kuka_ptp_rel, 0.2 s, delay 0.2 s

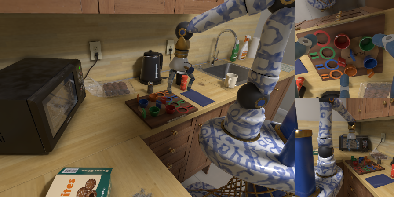R joints -16 -5 -31 123 -3 61 -16, 362 -87 195, 1 0 -100, 100 4 1, 98, tips 0 -57 146, 50 29 146, -50 29 146. Torso joints 583. Base. Camera 364 668 543, 15 -86 -49, -98 -20 4

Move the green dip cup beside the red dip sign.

PTP_REL {A1 0.60, A2 6.40, A3 -0.66, A4 -1.18, A5 4.02, A6 -4.32, A7 -3.88}
GRIP(75.7)
SET_thumb({thumb_x 0.0, thumb_y 9.0, thumb_z 0.0})
SET_index({index_x -8.4, index_y -4.7, index_z 0.0})
SET_middle({middle_x 8.4, middle_y -4.7, middle_z 0.0})
